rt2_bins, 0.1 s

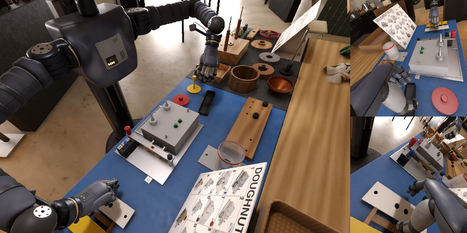R 456 -411 47, 0 0 -100, -12 99 0, 71, tips 15 4 124, 24 90 125, 6 90 126, -10 40 66, -22 39 60. L 440 205 168, -24 -20 -95, -64 77 0, 43, tips 15 -18 124, 21 -76 125, 4 -76 125, -13 -76 122, -28 -79 110. Base. Camera 762 -371 625, -43 50 -75, 80 60 -5

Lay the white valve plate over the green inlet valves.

0 128 128 123 127 127 127 67 128 128 128 128 128 128 128 128 128 128 128 128 128 128 128 128 128 128 128 128 128 140 128 128 128 128 128 128 128 128 128 128 128 128 128 128 128 128 128 128
